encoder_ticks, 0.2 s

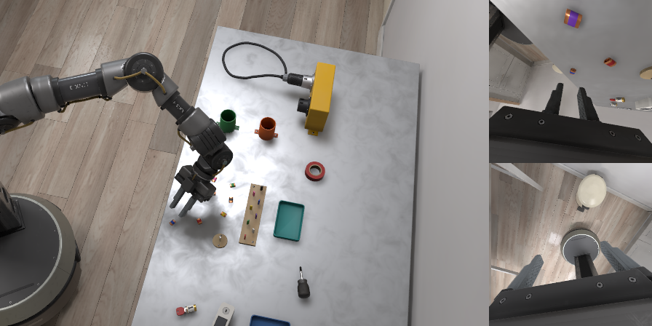R joints 146 -12 -131 97 -28 48 -155, 456 36 275, 0 0 -100, 0 -100 0, 110. L joints -14 97 -19 73 -46 60 19, 360 627 61, 28 -66 -69, 92 38 0, 28. Torso joints 674. Camera 1026 443 1559, -43 25 -87, 40 92 6
3704,1916,552,3150,1729,2594,289,110,1883,3146,1836,2881,1530,2732,2261,28,674

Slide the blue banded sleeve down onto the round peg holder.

3704,1916,552,3149,1729,2595,288,110,1764,3143,1917,2892,1600,2723,2299,28,674
